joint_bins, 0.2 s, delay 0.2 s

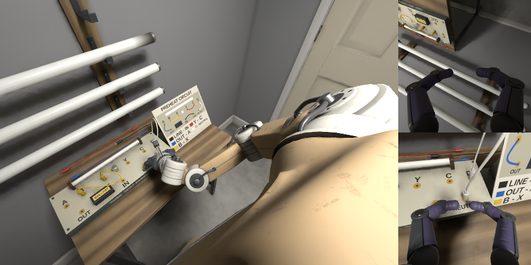R joints 31 28 -85 90 49 -65 141, 478 -242 822, 76 -21 -61, -25 -97 2, 18, tips 0 -18 130, 0 17 130. L joints 0 101 -26 134 -17 -15 42, 378 355 1010, 63 -32 -71, -6 89 -46, 40, tips 0 28 130, 0 -28 131. Torso joints 564. Base. Head -47 48. Camera 70 -56 1431, 45 -49 -75, -73 -68 0

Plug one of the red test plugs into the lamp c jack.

137 150 123 153 109 129 102 49 128 128 128 128 128 128 131 113 137 118 117 131 183 82 128 128 128 128 128 128 128 128 128 128 128 128
